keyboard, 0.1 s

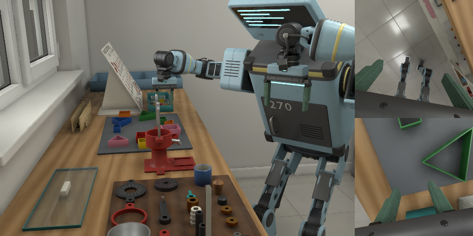R -67 408 1681, -1 100 1, -100 -1 -9, 51. L 325 277 1098, 0 100 0, -78 0 63, 110. Base. Camera 1328, -1 28 96, 100 2 0

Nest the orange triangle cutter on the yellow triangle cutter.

R> d3 s23
